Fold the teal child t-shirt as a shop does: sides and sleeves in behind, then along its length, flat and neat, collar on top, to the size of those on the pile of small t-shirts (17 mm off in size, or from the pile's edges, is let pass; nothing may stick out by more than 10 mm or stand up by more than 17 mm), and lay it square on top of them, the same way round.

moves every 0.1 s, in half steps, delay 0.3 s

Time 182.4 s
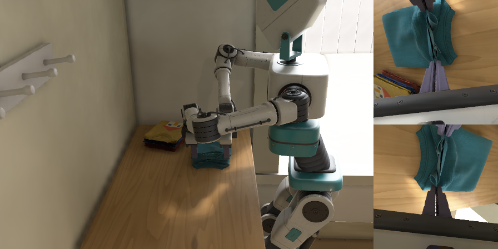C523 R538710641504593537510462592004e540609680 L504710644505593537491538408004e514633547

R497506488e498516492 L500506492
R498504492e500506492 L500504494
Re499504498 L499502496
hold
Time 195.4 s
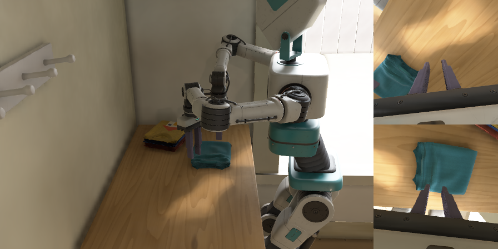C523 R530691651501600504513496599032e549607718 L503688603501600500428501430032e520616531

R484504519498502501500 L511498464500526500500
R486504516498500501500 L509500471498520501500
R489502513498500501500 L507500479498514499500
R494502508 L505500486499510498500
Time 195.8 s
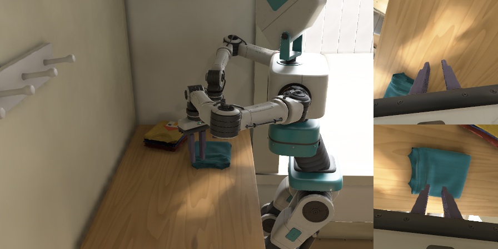C523 R527692657500600502514498599032e551608724 L506688593500600500413500451032e526617521

L502500493
hold
hold
R500504500500500500540 L502500499500504500500
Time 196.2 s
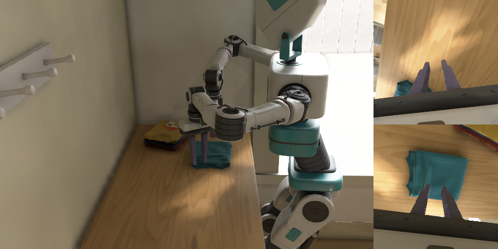C523 R525693659500600500514500599032e553609726 L507687589500600500408500460032e530618517

R498510501500500500540 L502500499500510500500
R498516501500500500540 L499500498500516500500
R497522503500500500540 L499500498500522500500
R497528503500500500540 L501500498500526500500e502494499
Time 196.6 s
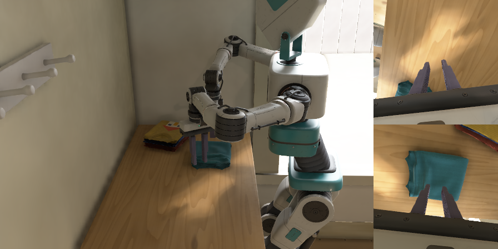C523 R525693659500600500514500599032e553609726 L508687588501600500407500462032e530618517

R496530501500500500540e495512495 L503500497500530500500
R496532501500500500528e494510493 L501500496500532500500
R496532501 L501500496500532500500
R498532501 L501500496500532500500
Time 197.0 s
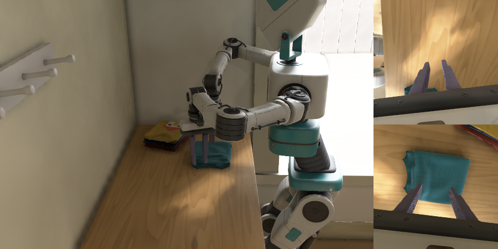C523 R524699659500600501514499599072e552612726 L508687588500600500402500479032e530618517

R498532501 L501500498500532500500
R500532500 L501500498500532500500
R500532500 L501500496500530500500
R500530500 L501500496500530500500
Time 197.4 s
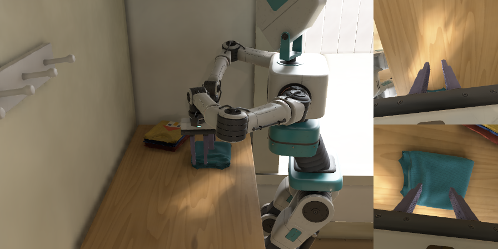C523 R523706660500600501514499599084e551615725 L508687587500600500400500505032e531618516

R500528500 L501500498500528500500
R498524501 L501500498500524500500
R500520500 L501500498500520500500
R500514500 L499500498500514500500
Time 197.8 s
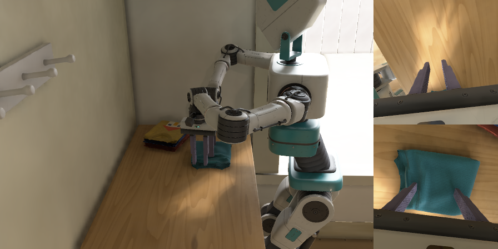C523 R523713659500600501514499599100e550619724 L508687586500600500404500528032e531618515

R500508500 L500500500500508500500
R500504500
hold
hold
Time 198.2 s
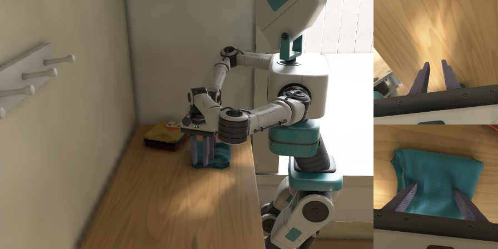C523 R523717660500600501514499599100e549622724 L508687586500600500409500541032e532619515

hold
R500504500
hold
R500504500
R500506500
hold
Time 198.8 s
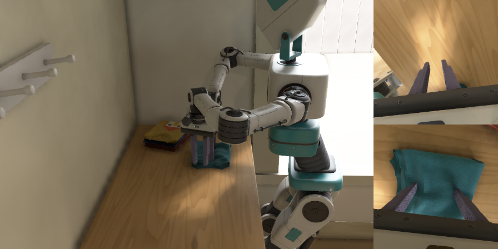C523 R523717660500600501514499599100e549622724 L509687586500600500409500541032e532619515

hold
R500504500
R500506500
hold
R500506500
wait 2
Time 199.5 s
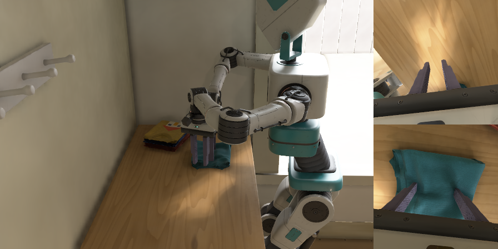C523 R523718660500600501514499599100e549622724 L509687586500600500409500541032e532619515

R500506500
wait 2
R500506500500506500500 L499500498500506500500
R499506498500510500500 L499500498500512500500
R498506494500516500500 L501500498500518500500
R498506494500522500500 L501500498500524500500
R498506492500528500500 L501502496500530500500
R497506490500532500500 L501502496500534500500e503496497
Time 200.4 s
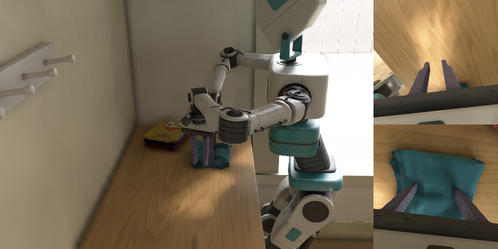C523 R523718659500600501517499599100e549623724 L509687586500600500411500545032e532619515

R497506488500532500500 L503500495500534500500
R495506489498532501500 L503500495500532500500
R495506489498530501500 L501500496500526500500
R495506491499528498500 L499500498500520500500
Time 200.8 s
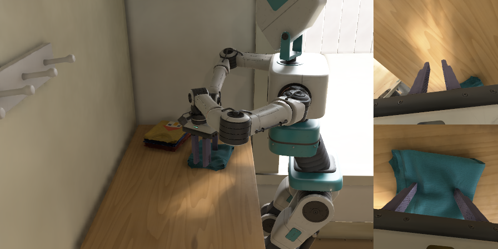C523 R522718658500600501536499593100e548623722 L509688585500600500423500564032e533619514

R496506493499522498500 L499500498500516500500
R497506495500516500500 L499500498500510500500
R499506496
hold
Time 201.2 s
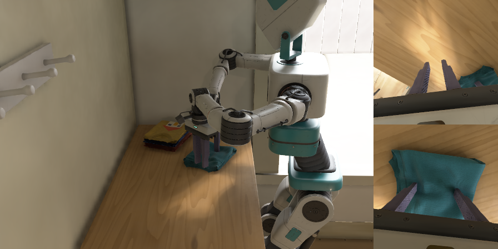C523 R521718655500600500556499583100e547624720 L510687584500600500438500578032e533619513

hold
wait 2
R499506498500506500500 L500500500500502500500
R499506496500512500500 L500500500500504500500
R496506493500518500500 L500500500500506500500
